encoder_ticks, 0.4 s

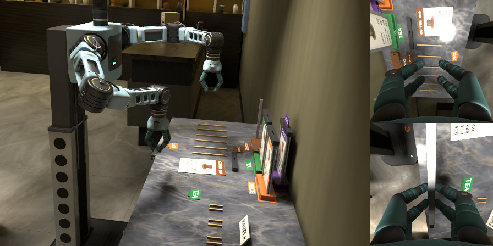R joints 48 63 -75 126 -119 83 -115, 351 -215 164, 1 0 -100, 100 -4 1, 6, tips 19 -11 129, 19 12 130, -19 11 130, -19 -11 130. L joints 95 30 -92 82 -87 91 -125, 533 121 339, 1 0 -100, -100 -4 -1, 25, tips 19 21 131, 19 -21 131, -19 -21 131, -19 21 131. Torso joints 793. Base. Camera 596 -1616 782, -9 94 -34, 99 12 5
2595,2764,1197,3482,697,2989,735,6,19,-11,129,19,12,130,-19,11,130,-19,-11,130,3126,2385,1005,2985,1064,3081,627,25,19,21,131,19,-21,131,-19,-21,131,-19,21,131,793,0,0,2048

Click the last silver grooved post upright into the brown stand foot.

2615,2741,1207,3498,717,3024,737,0,19,19,109,19,-34,89,-19,-34,89,-19,34,90,3126,2386,1005,2987,1064,3080,627,26,19,21,131,19,-21,131,-19,-21,131,-19,21,131,793,0,0,2048
